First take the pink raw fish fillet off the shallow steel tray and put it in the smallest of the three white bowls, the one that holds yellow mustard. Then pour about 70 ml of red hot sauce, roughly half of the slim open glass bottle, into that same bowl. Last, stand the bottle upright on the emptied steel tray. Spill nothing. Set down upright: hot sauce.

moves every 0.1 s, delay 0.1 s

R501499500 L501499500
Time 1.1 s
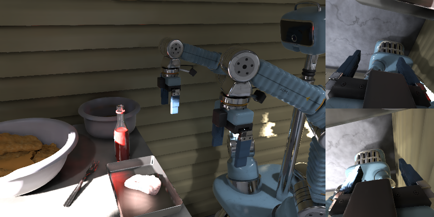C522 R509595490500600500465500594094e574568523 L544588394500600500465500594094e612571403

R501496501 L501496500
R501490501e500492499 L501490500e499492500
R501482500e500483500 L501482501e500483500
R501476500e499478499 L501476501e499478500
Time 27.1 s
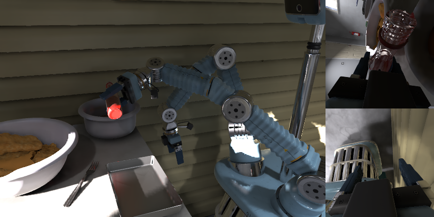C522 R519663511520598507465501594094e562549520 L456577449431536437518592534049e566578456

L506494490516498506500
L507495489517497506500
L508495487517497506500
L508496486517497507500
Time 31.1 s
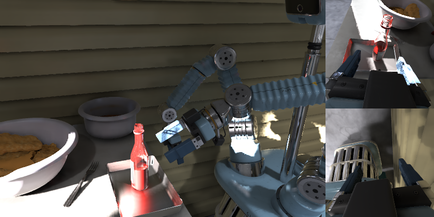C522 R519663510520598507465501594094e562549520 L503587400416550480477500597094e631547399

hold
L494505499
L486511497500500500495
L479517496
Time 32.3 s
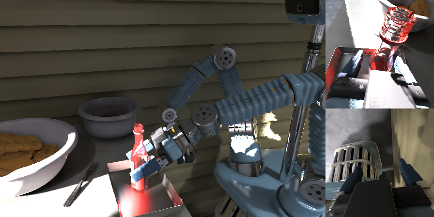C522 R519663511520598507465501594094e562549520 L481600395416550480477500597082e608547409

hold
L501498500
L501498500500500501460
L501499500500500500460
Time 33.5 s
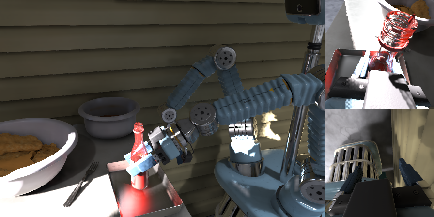C522 R519663511520598507465501594094e562549520 L481598395416550480477500597049e607547409

L500472503
L500470504
L500472504
L500483503500500501500
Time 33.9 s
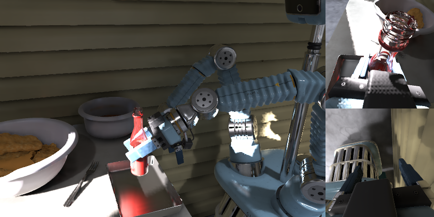C522 R519663511520598507465501594094e562549520 L480588397416550480477500597049e609547407

hold
hold
L501498500
L501497501
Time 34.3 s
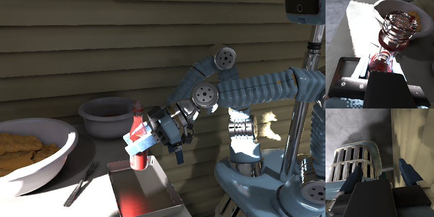C522 R519663511520598507465501594094e562549520 L480585397416550480477500597049e609547407

L499494506497500499500
L496490512493501497500
L492486519489502496500
L491484523487502495500
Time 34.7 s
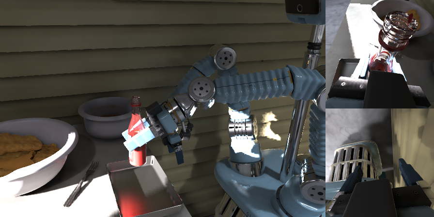C522 R519663511520598507465501594094e562549520 L478582402417551477479510597049e606547410

L490484527485502494500
L488484531483503494500
L487488531482503494500
L488493530483503494500
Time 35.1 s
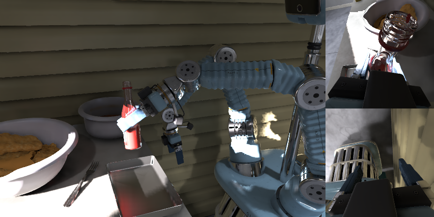C522 R519663511520598507465501594094e562549520 L472576414422553468485535593049e597549418

L488496529483503494500
L488497529482503494500
L488497530482503494500
L488497529482503494500
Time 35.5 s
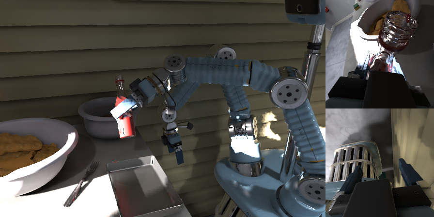C522 R519663511520598507465501594094e563549520 L466576426425551458494558581049e587554430

L489497528482503493500
L489498527482503493500
L490499525483503494500
L490499524482503494500
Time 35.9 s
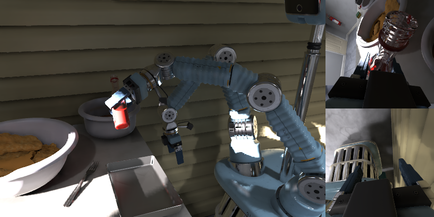C522 R519663511520598507465501594094e563549520 L462576437428548449504575566049e579560439

L491499522482503494500
L491500522482503494500
L491500521483503494500
L492500519483502494500
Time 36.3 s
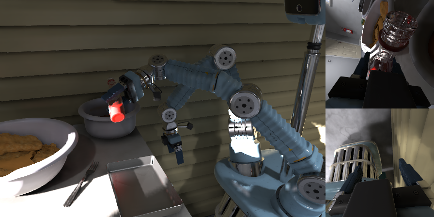C522 R519663511520598507465501594094e563549520 L457576446431541441515589544049e570571450

L496501510483501495500
L500502500483501496500
L503499496483501496500
L503498496485500496500
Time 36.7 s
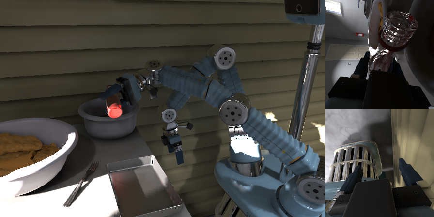C522 R519663511520598507465501594094e563549520 L455577450433529432524596517049e566580457

L502498497488500497500
L501497499491500498500
L502497499
hold
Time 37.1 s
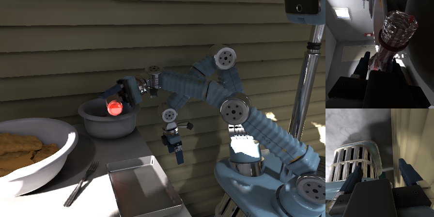C522 R519663511520598507465501594094e563549520 L455577449434523429528596504049e566581459

hold
hold
hold
hold
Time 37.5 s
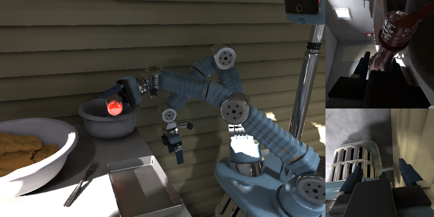C522 R519663511520598507465501594094e563549520 L455577449434523429528596505049e566581458

hold
L501498500501500501500
L501499500506500502500
L501500501512500503500
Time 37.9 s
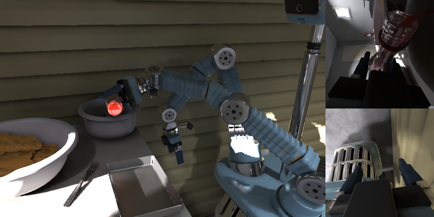C522 R519663511520598507465501594094e563549520 L455577449433524429526596508049e566581458

L502498501516500504500
L501497502515500504500
L501497501509500502500
hold
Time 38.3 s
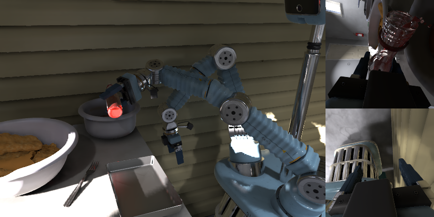C522 R519663511520598507465501594094e563549520 L455577450432533435521594526049e565581457

hold
hold
hold
L503498499
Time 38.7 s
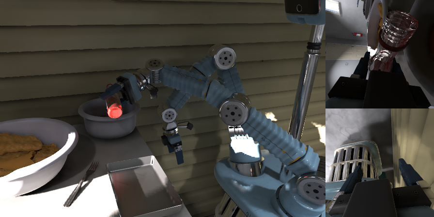C522 R519663511520598507465501594094e563549520 L455577450432534435522594527049e565581457

hold
hold
hold
hold
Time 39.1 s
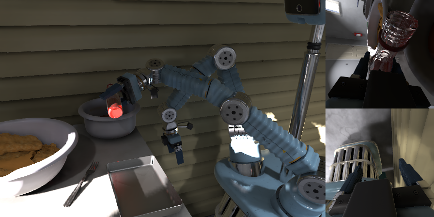C522 R519663511520598507465501594094e563549520 L455577450432534435522594526049e565580457

hold
hold
hold
hold
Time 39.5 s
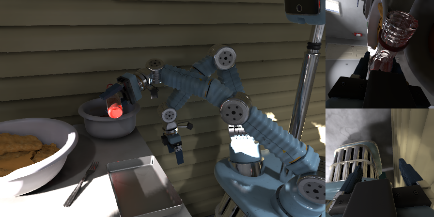C522 R519663511520598507465501594094e563549520 L455577450432534435522594526049e565580456

hold
hold
L502498499
hold
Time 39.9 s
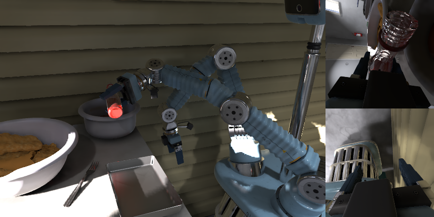C522 R519663511520598507465501594094e563549520 L455577450432534435522594526049e565580456

hold
hold
hold
hold
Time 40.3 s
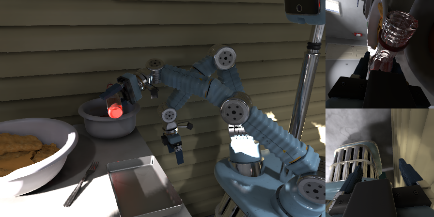C522 R519663511520598507465501594094e563549520 L455577450432534435522594526049e565580456

hold
hold
hold
hold
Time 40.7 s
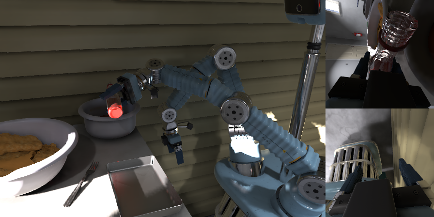C522 R519663511520598507465501594094e563549520 L455577450432534435522594526049e565580456

hold
L502497497504499502500
L503496495508499504500
L505495492511499505500
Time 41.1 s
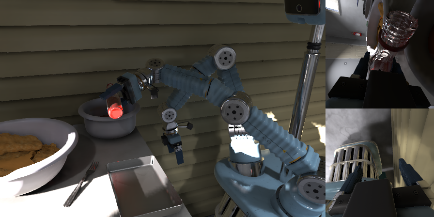C522 R519663511520598507465501594094e563549520 L456577449432535436518593532049e566578455

L506495492513498505500
L506495491516498505500
L506495489517498506500
L507495487517497506500
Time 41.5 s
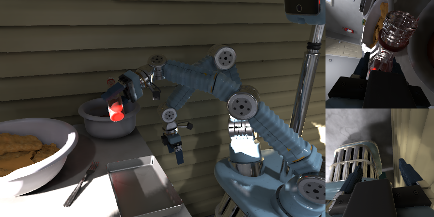C522 R519663511520598507465501594094e563549520 L457576446430542442511586549049e569573451

L508496486517497506500
L508497485517497507500
L509497484517497507500
L508497484517498506500
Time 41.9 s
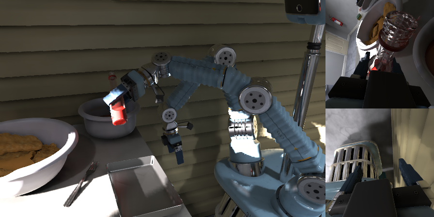C522 R519663511520598507465501594094e562549520 L460575440428547450499572569049e575564444

L508497483517498506500
L510499480517498506500
L512502476517498507500
L515505468518497507500
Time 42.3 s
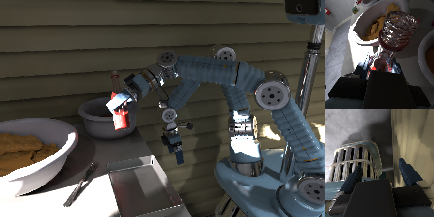C522 R519663511520598507465501594094e562549520 L463575432424551460490552585049e583557434

L517509462518497506500
L519511457517497506500
L520512456517498506500
L520513455517498506500
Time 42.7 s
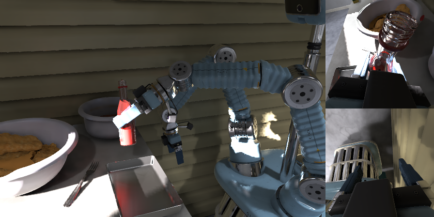C522 R519663511520598507465501594094e562549520 L471580416420552470482527594049e595550421

L520515456517497506500
L517520462514498505500
L514526469510499504500
L510528480506499502500
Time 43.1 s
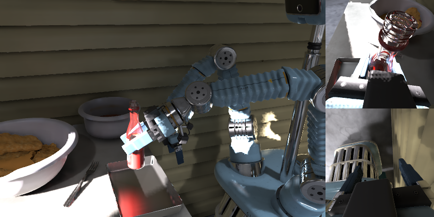C522 R519663511520598507465501594094e562549520 L478588399416550479478504597049e606548409

L506526490
L503520496
L502514498500500500535
L502506499
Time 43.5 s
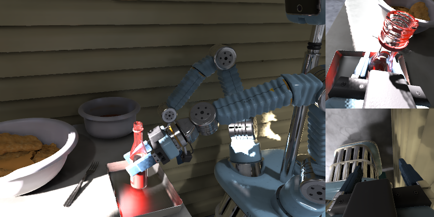C522 R519663511520598507465501594094e562549520 L480599395416550480477500597051e607547409

hold
hold
hold
hold
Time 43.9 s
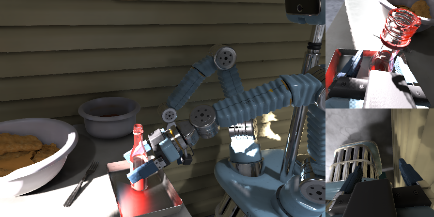C522 R519663510520598507465501594094e562549520 L480600395416550480477500597084e607547409

hold
hold
L500499501
hold
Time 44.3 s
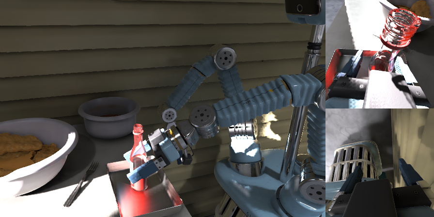C522 R519663511520598507465501594094e562549520 L480600395416550480477500597084e607547409

hold
hold
L510496502500500500504
L519493504500500500510
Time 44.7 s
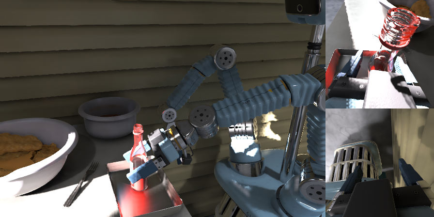C522 R519663511520598507465501594094e562549520 L480600395416550480477500597084e607547410

L527488506
L532485507
L534481507
L531478506
